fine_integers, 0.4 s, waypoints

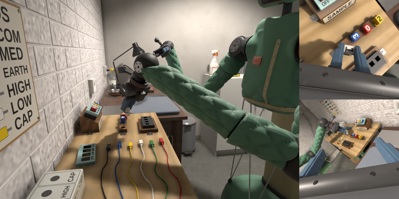R 583 -422 301, 64 73 -23, 63 -68 -38, 110. L 852 32 102, 30 -48 -82, -85 -53 0, 23. Base. Camera 947 765 320, -24 -94 -25, -97 26 -2
58311,-42200,30063,-19694,-4523,-12964,11000,85248,3156,10194,24064,-13357,7548,2260,0,0,0

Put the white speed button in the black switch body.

58314,-42200,30053,-19697,-4519,-12960,11000,83398,2994,10130,28011,-6597,8752,19,10,1,2
